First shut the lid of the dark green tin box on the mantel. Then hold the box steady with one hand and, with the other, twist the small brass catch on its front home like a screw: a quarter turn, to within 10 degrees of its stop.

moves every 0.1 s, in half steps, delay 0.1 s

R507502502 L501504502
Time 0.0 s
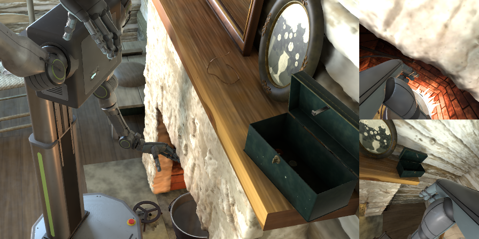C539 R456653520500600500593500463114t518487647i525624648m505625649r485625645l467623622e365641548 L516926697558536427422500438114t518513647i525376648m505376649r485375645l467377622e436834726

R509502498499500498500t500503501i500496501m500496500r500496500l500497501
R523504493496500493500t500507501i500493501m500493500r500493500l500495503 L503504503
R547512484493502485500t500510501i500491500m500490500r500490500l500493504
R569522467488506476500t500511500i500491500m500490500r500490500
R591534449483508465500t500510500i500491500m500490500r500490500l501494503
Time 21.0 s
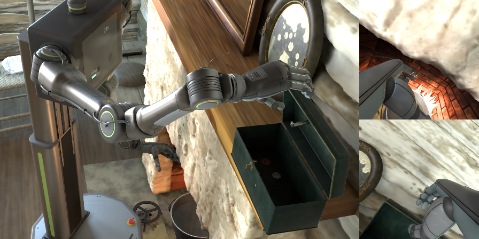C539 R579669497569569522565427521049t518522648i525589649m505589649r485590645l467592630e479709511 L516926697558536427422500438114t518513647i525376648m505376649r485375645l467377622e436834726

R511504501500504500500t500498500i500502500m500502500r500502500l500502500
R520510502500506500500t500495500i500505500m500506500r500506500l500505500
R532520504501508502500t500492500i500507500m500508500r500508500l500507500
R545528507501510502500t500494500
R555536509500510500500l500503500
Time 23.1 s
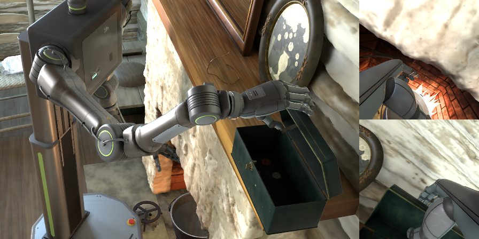C539 R581682496571568517566427515065t518514648i525597649m505597649r485598645l467600630e477724508 L516926697558536427422500438114t518513647i525376648m505376649r485375645l467377622e436834726

R504494502498498501500
R504482502
R503462503497494500500
R501448502499492498500
R505444503
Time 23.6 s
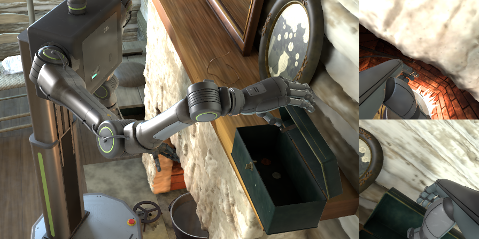C539 R581677497571568518566427518065t518514648i525597649m505597649r485598645l467600630e478719509 L516926697558536427422500438114t518513647i525376648m505376649r485375645l467377622e436834726

R511454504498496501500
R529482507498500501500
R545512507498506501500
R555536509
R556548507500508500500
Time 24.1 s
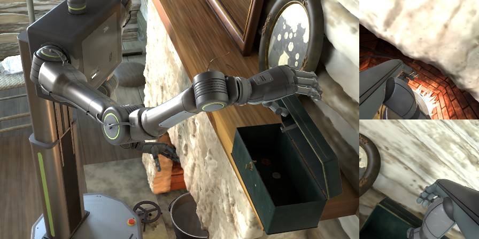C539 R586674498570569518566427518065t518514648i525597649m505597649r485598645l467600630e482713513 L516926697558536427422500438114t518513647i525376648m505376649r485375645l467377622e436834726

R542554506
R523554502
R490538495
R463520490
R445506484502500499500
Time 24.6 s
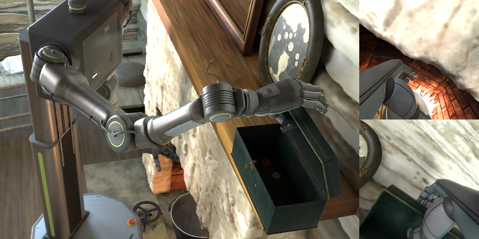C539 R588682498571569516567427516065t518514648i525597649m505597649r485598645l467600630e482721512 L516926697558536427422500438114t518513647i525376648m505376649r485375645l467377622e436834726

R437504485
R437510485500500497500
R439516486
R446526488502498496500
R455536491502498496500
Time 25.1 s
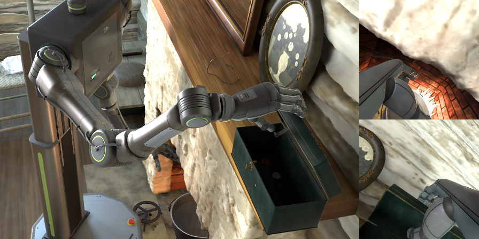C539 R574684495572567516565426516065t518514648i525597649m505597649r485598645l467600630e470729503 L516926697558536427422500438114t518513647i525376648m505376649r485375645l467377622e436834726

R464544491503498495500
R471550493503498495500
R474552494502500493500
R479552494502500493500
R485546497
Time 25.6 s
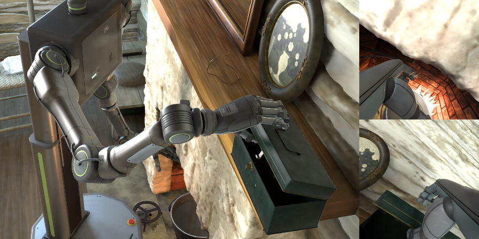C539 R567693493576563517561423515066t518513648i525597649m505597649r485598645l467600630e459740498 L516926697558536427422500438114t518513647i525376648m505376649r485375645l467377622e436834726

R490536498
R492526499502498499500
R490520498
R489514496t500502500
R486512496500500500500
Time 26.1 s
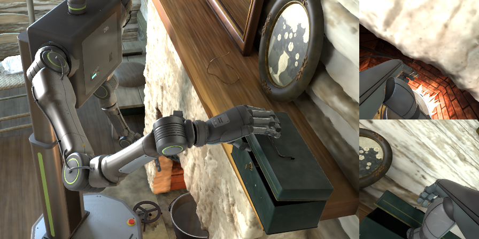C539 R564699492576562518560421515066t518513648i525597649m505597649r485598645l467600630e454744496 L516926697558536427422500438114t518513647i525376648m505376649r485375645l467377622e436834726

R486510496
R486510496
R487512498500500500500
R486514496
R476514494502500493500
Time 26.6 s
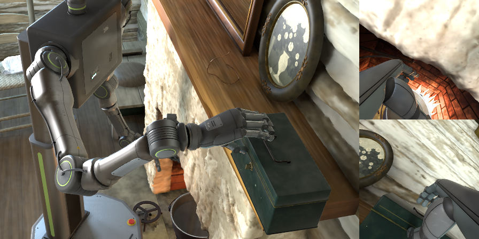C539 R560700491577562518560421515064t518515648i525597649m505597649r485598645l467600630e449746494 L516926697558536427422500438114t518513647i525376648m505376649r485375645l467377622e436834726

R464516486503500485500t500499500
R452524478506500474500
R449532470507498465500
R459538467509498461500
R470542465510500460500
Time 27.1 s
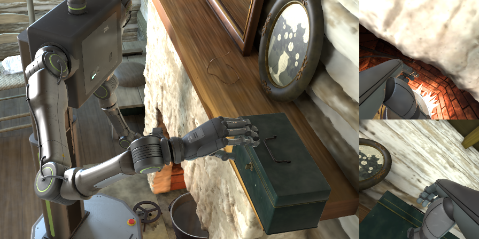C539 R551704487586546520544411512065t518514648i525597649m505597649r485598645l467600630e433753491 L515926697558536427422500438114t518513647i525376648m505376649r485375645l467377622e436834726

R487544466512500461500
R497548469511502464500
R505550469510500465500
R510552468510500465500
R515550469510500465500
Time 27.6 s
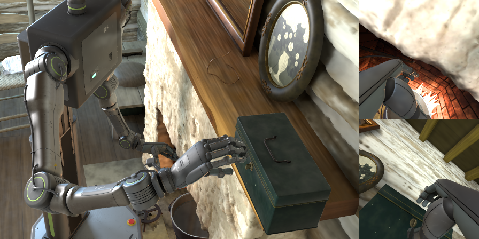C539 R549712481595521523520402506065t518514648i525597649m505597649r485598645l467600630e429765494 L516926697558536427422500438114t518513647i525376648m505376649r485375645l467377622e436834726

R519550470510502465500
R520542478507502471500
R518534484505502478500
R513520491
R509512495502500493500
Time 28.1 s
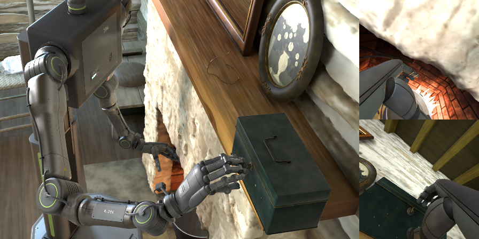C539 R551719476597501523501400501065t518514648i525597649m505597649r485598645l467600630e435773499 L516926697558536427422500438114t518513647i525376648m505376649r485375645l467377622e436834726

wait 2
R504502502
hold
Rt500499500i500502500
Rt500488501i500515498m500507499r500503500
Rt499469497i500533492m500521496r500515498l499508498
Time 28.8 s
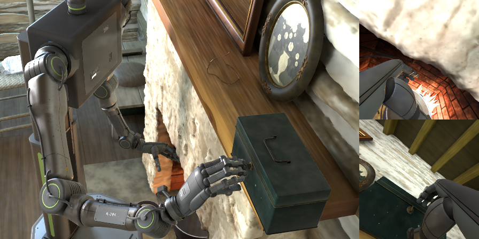C539 R551719476597500523499400500072t518511648i525602649m505599649r485598645l467600630e436774499 L516926697558536427422500438114t518513647i525376648m505376649r485375645l467377622e436834726

Rt499454486i500542485m500540488r500531493l499518494
R506502500t500458479i500535482m500546480r500547481l497537480
Rt499474482m500530484r500537483l498534478
Rt500487488i500513490m500514491l498526478
Rm500506495r500510493l499513486
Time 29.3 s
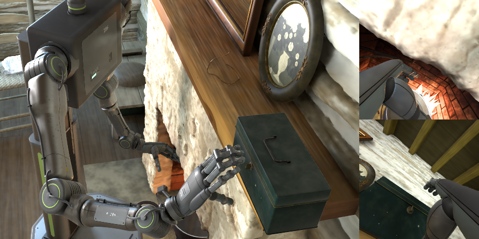C539 R551719476597500523500400500114t516458628i525650628m505651629r485650626l464644606e436774499 L516926697558536427422500438114t518513647i525376648m505376649r485375645l467377622e436834726

Rm500504497l499506492
Rr500503497
R507502502t501503502i500497503m500497503r500495504l501497504
R517502504t501506504i500495505m500496505r500494505l502495506
R529502507i500495505m500495505r500495505l501495505
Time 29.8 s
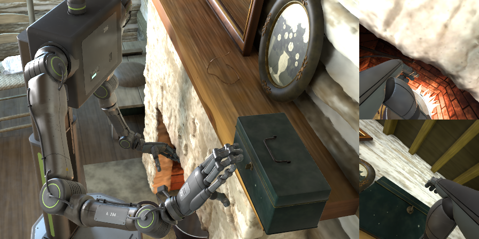C539 R552719476597500523500400500114t518459627i525652628m505652629r485651626l465645604e436774500 L516926697558536427422500438114t518513647i525376648m505376649r485375645l467377622e436834726

R544504512t500504505i500495505m500495505r500496504
R554504514500500503500t500503505i500495504m500495504r500496504l500499501
R554504514t500504505i500496504m500496503
R549502511t500503501i500498501m500499500
R536502509t500499499m500500501l500501499
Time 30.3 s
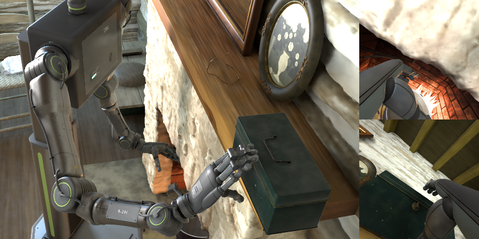C539 R561719478597500523500400500114t518466634i525645634m505645635r485646631l465642607e445773502 L516926697558536427422500438114t518513647i525376648m505376649r485375645l467377622e436834726

R525502505500500500500t500501501i500499500m500501500l501500500
Rt500504503i500497503m500498501
Rt500510505i500494504m500496501l500499501
Rt500499500i500501500m500499500
Rm500501500
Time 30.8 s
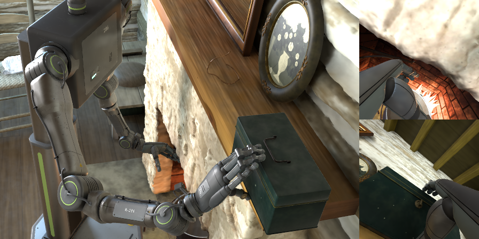C539 R563719479597500523500400500114t518471637i525641637m505643636r485646631l466641608e448773503 L516926697558536427422500438114t518513647i525376648m505376649r485375645l467377622e436834726

hold
Ri500499501r500499501
Rt500503501i500495504m500496503r500495504l501497503
Rt500505502i500494504m500495504r500495504
Rt500505502i500494504m500495504r500494504l501496504
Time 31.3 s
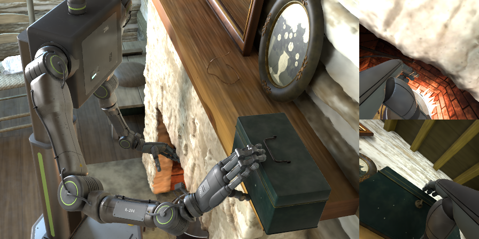C539 R564719479597500523500400500114t518469637i525640638m505641638r485642634l466639610e448773503 L516926697558536427422500438114t518513647i525376648m505376649r485375645l467377622e436834726

Rt500505503i500495504m500496504r500495504l500495504
Ri500496503m500495503r500495504l500495504
Rt500503502i500495503m500495503r500495503l500495504
Rt500502501i500499500m500495503r500494504
Rt500503502m500496503r500495503l500496503
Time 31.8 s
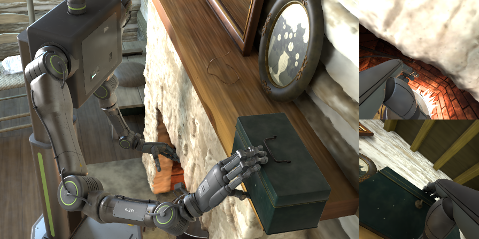C539 R563719479597500523500400500114t518475640i525635642m505634643r485634640l467632616e448773503 L516926697558536427422500438114t518513647i525376648m505376649r485375645l467377622e436834726

Rt500503502m500496503r500498501l500495503
Rt500503502m500501499r500500499l500495504
Rt500502500i500499500m500498500r500498501
Rt500516504i500492503m500493501r500497501
Rt501530506i500484505m500488503r500494502
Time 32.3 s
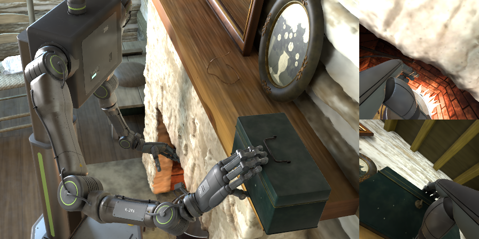C539 R563719479597500523500400500114t518480642i525634642m505633644r485633641l467626620e448773503 L516926697558536427422500438114t518513647i525376648m505376649r485375645l467377622e436834726

Rt501537506i500480506m500486503r500492502
hold
Rt500536506m500485503
hold
Rt500536505
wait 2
R504498499 L496506498498502501500
R503492500502500499500 L486510496
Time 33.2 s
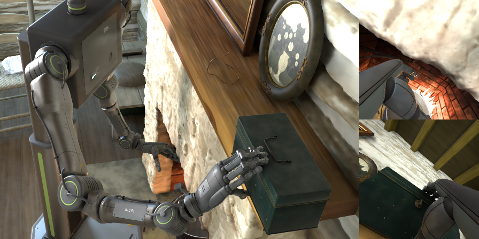C539 R564719479597501523501400501114t519482644i525634642m505633645r485633640l467626620e448773503 L516926697558536427422500438114t518513647i525376648m505376649r485375645l467377622e436834726

R497482500 L469514492497506505500
R489472499502500496500 L454518486495510507500
R477466498t497534504r501492503 L439516481492516506500
R467464499502498496500 L428512477493520504500
R461468497502498496500 L427500476493524498500
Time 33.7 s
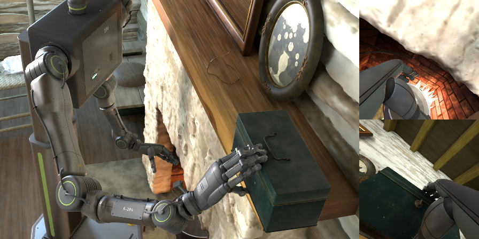C539 R561715478597500523500400500114t520482644i525634642m505633645r485633641l467626620e445771501 L507928694552536422418496443114t518513647i525376648m505375649r485375645l467377622e434834726

R455472496502496496500t496534504r500490503 L432486476494526492500
R443476498502494496500 L443472480494526487500
R429478500500492497500 L453464482494524481500
R409482504500490497500 L463458484495524478500
R391486508500488497500 L469456485495522475500
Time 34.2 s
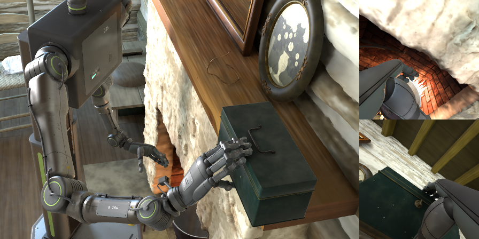C539 R549710477596499526499400500114t520482644i525634642m505633645r485633641l467626620e432769496 L494923689540529413409501458114t518513647i525376648m505375649r485375645l467377622e429832728

R381498517500486497500t495534504m501484502r501490503 L474454488495522475500
R377514528500484497500 L475452489495520475500
R383534544502482499500 L480452488495520475500
R396554557502482499500 L481450487495520475500
R413572571502482499500 L482450489495520475500
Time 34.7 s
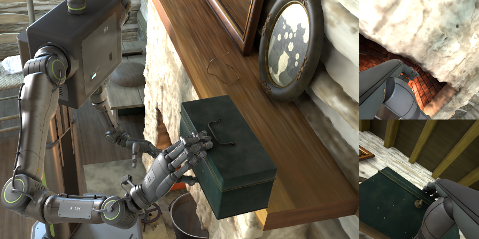C539 R523712482594499535499400500114t518482644i525634642m505633645r485633641l467626620e403765492 L488912686532521407406516471114t518513647i525376648m505375649r485375645l467377622e426831731

R430586578500482497500 L484450490496518474500
R441596582500484497500t496533504i499480506r501489503 L484450490496518474500
R448602584500484497500 L485450489495518473500
R452604585502484499500 L484450490494518474500
R456606587502484499500 L485450492494516474500
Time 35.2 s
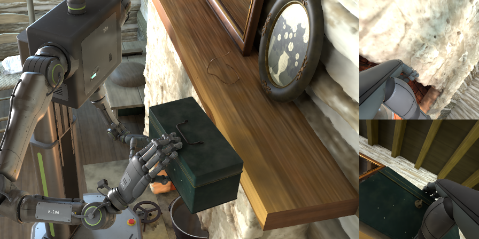C539 R508730499589499545499400500114t518482644i525634642m505633645r486633641l467626620e387772497 L484901683522514403407533483114t518513647i525376648m505375649r485375645l467377622e422830734

R457606589500486500500 L485450492495516473500
R460606589500486500500 L487450490495516473500
R458606590500486500500t495532504 L487450490495516473500
R460604592500486497500 L488448489494516474500
R460604592500486497500 L487448490494516474500
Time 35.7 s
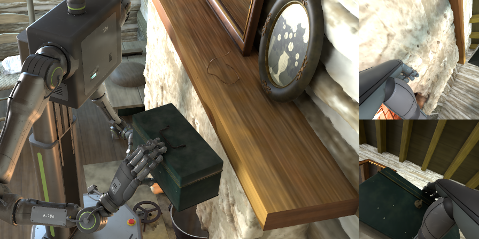C539 R498751517585499553499400500114t518482644i525633642m505633645r486633641l467626620e378786507 L480890680513508401414550493114t518513647i525376648m505375649r485375645l467377622e420829736

R460604592502486499500 L487450490494516474500
R458602593500484500500 L488450492495516473500
R458602596500484500500 L488450492494516471500
R459602597500486500500 L488450492494514471500
R459600597502486499500 L487452490492514472500
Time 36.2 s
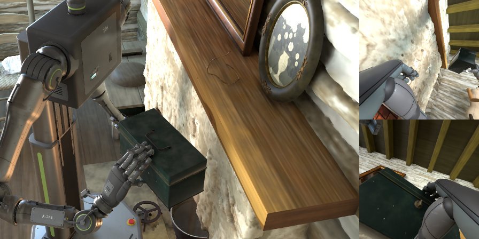C539 R489771536579499561499400500114t517481644i525633643m505633645r486633641l467626620e372803524 L476878678503503400425566500114t518513647i525376648m505375649r485375645l467377622e418828737

R461598599502484499500t497531504r501488503 L488452489494514474500
R459596600500484500500 L488450489494516474500
R460596602500484500500 L488450489495514473500
R459594603500484500500 L487452490494514471500
R459592606502482499500 L487452490492514472500
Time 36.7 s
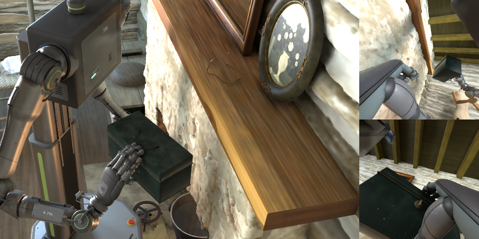C539 R480791556573499568499400500114t517481644i525633643m505633645r486632641l467626620e369817545 L473867676493500400440580504114t518513647i525376648m505375649r485375645l467377622e417827738

R460588607502482499500 L487452490492514472500
R458586609500480500500 L487452490492514472500
R460584610500480500500 L487452490492514472500
R457580613500480500500 L485454489492514472500
R455578614500480500500 L487454488492514472500
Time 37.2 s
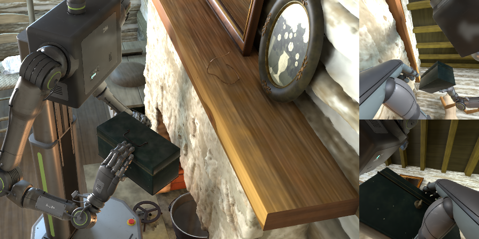C539 R470808578564499577499400500114t517481644i525633643m505633645r486632641l467626620e367826568 L469857674483498402458590506114t518513647i525376648m505375649r485375645l467377622e416827737

R455574614500478500500 L487454488492514472500
R454572615502478499500t498530504m500484503r500488504 L487454488492512472500
R453568618503478500500 L485454489492512472500
R452564619503478500500 L485454489492512472500
R452558617501478502500i500481505m501484502r501487504 L485456489494512474500
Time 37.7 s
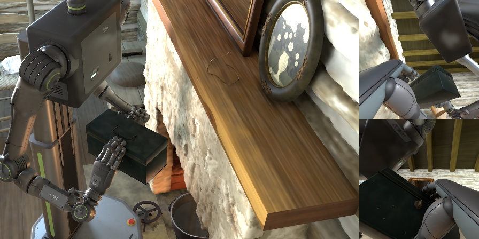C539 R460823601553499585498400499114t519481644i524633643m504632646r485632642l467626620e368829592 L465847671473498404477597504114t518513647i525376648m505375649r485375645l467377622e415827736

R454552610500478500500 L487460488494512474500
R459546597500480500500 L488464489495510478500
R466540587502482499500 L489470491494508481500
R471532571503484500500 L492476494494506484500
R477526559503488500500t495530504r501486504 L495482494495506488500
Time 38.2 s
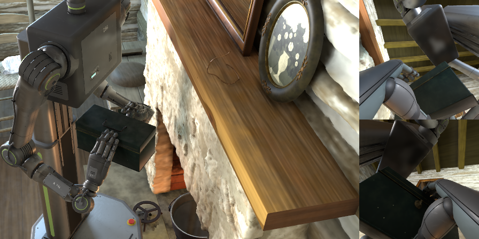C539 R450833622541499591498400500114t519481644i525633643m505632646r485632642l467626620e369829609 L462838669466500406494600502114t518513647i525376648m505375649r485375645l467377622e415828734

R485518544501490502500 L497488497498504491500
R492512531 L499492498498504494500
hold
hold
Rt494530504
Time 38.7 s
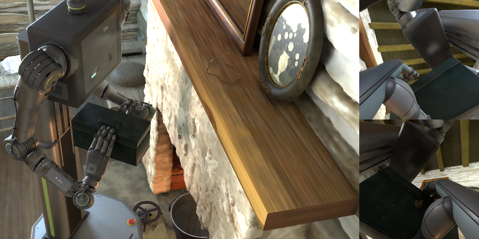C539 R447836629537500593499400500114t519481644i525633643m505632646r485632642l467626620e370828614 L460836668464500407500600500114t518513647i525376648m505375649r485375645l467377622e415828733

hold
hold
R503500503504500499500
hold
L505506503
hold
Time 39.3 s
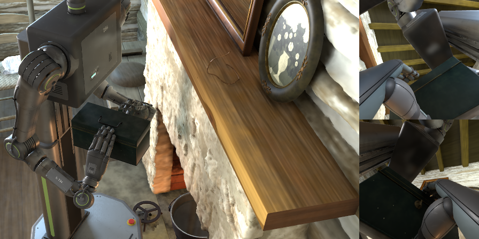C539 R447836629537499593499400499114t519480643i525632643m505632646r485631642l467626620e370828614 L460836668464500407500600500114t518513647i525376648m505375649r485375645l467377622e415828733

R503500500
hold
hold
Lt500501500i500499500
Rt493530504 Lt500507497i500492496m500496498r500499499
Lt499517492i500483491m500486492r500491495l500496497
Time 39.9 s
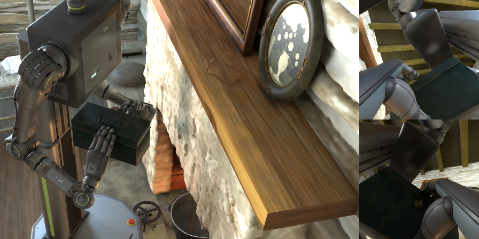C539 R447836629537499593499400499114t518480643i525632643m505632646r485631642l467626620e370828614 L461836668464500407500600500114t518514646i525375648m505374649r485375644l467377622e416828733

Lt501524485i500473481m500477484r500481488l498487490
Lt502523483i500475479m500477482r500475481l498482486
Lt499513488m500488488r500483486l498480483
Lt499506493m500492492r500493493l497483483
Rt496530504i500482505 Lt499502497r500495495
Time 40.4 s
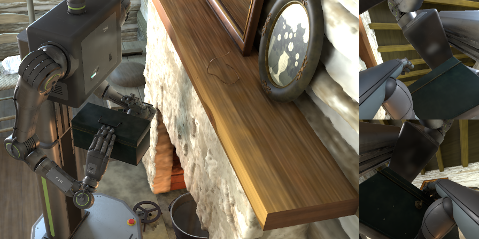C539 R447836629537499593499400499114t517480643i525632643m505632646r485632642l467626620e370828614 L461836668464500407500600500114t518543627i525346626m505348628r485349625l464355604e416828733

Lt500501498
hold
L503502497t500497501i500503503m500503503r500504504l501501502
L499502490t500494504i500505505m500505505r500505505l502503505
L496502480i500505505m500505505r500505505
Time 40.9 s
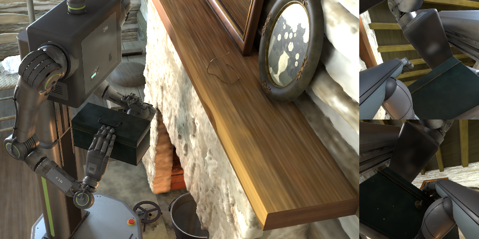C539 R447836629537499593499400499114t517480643i525632643m505632646r486632642l467626620e370828614 L461836667464500407500600500114t518541627i525349628m505348629r485349626l464352600e416828732

L490500469t500496506i500505505m500505505r500505505l501504505
L487498463t500497505i500505504m500505504r500505504l501504505
Rt497530504m500484502 L488498461t500496504i500504503m500504503
L489500465t500497501m500501501
L492502475t500501499
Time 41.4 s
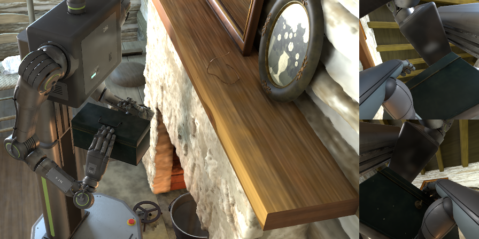C539 R447836629537499593499400499114t518480643i525632643m505632646r486631642l467626620e370828614 L458835660464500407500600500114t518534634i525355634m505355635r485355631l465358607e413828725

L496502485t500499501
L499502493t500496503i500503502m500502501
Lt500499501i500500501m500501501
Lt500498501i500501501m500501501
Lt500503499i500499499
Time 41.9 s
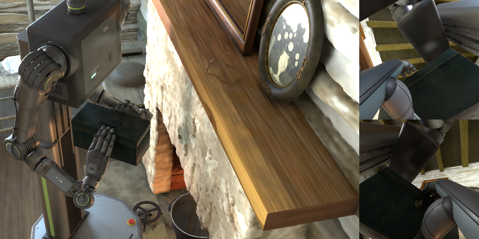C539 R447836629537499593499400499114t518480643i525632643m505632646r486631642l467626620e370828614 L457835658464500407500600500114t518532635i525356636m505355635r485355631l465358607e412827723

Lt500502499
Li500501501m500501501r500500501
Lt500497502i500504504m500504504r500504504l501504504
Lt500495502m500505504r500505504
Li500506504m500506504r500506504l501505504
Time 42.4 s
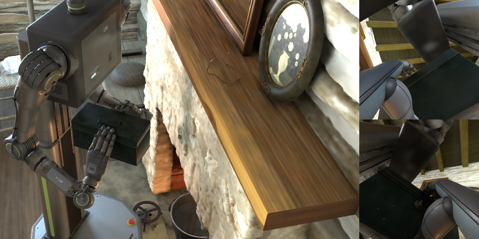C539 R447836629537499593499400499114t518480643i525632643m505632646r486631642l467626620e370828614 L457835658464500407500600500114t518531637i525359638m505359639r485358634l466361610e412827723

Rt498530504 Lt500496502i500506504m500506504r500506504l500505505
Lt500495503i500506504m500505504r500505504l500505504
Li500505503m500505503r500505503
Rt496530504r500488503 Lt500497502i501500500m500505503r500505503l500504503
Lt500497502i500499499m500505503r500505503l500505503
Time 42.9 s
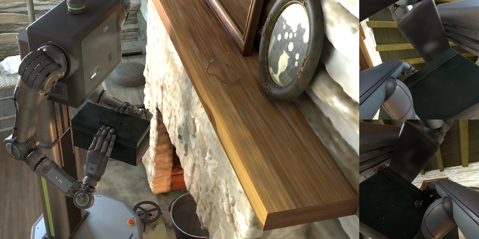C539 R447836629537499593499400499114t519480643i525632643m505631646r485631643l467626620e370828614 L457835658464500407500600500114t518524640i525365642m505367644r485366640l467368616e412827723

Lt500497502m500500499r500504503l500505503
Lt500497502m500499499r500499500l500505504
Lt500491502i500505502m500505501r500502501l500502502
Lt500477505i500513505m500511503r500505502
Lt501464506i500520506m500515503r500508502
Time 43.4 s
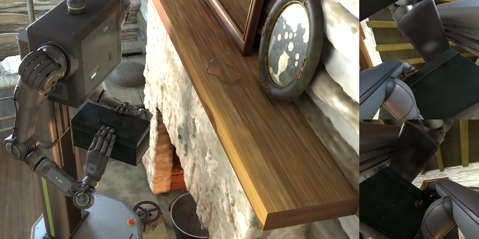C539 R447836629537499593499400499114t519480643i525632643m505631646r485631643l467626620e370828614 L457835658464500407500600500114t518519642i525366642m505367645r485367641l467376621e412827723

Lt501464506i499520506m500516503r500509502
Lt500463506m500516503l500499499
Rt494530504i500481505r501488503 L503504500500500500500r500507502
Lt499463505i500519505
L503502500500500500500
hold
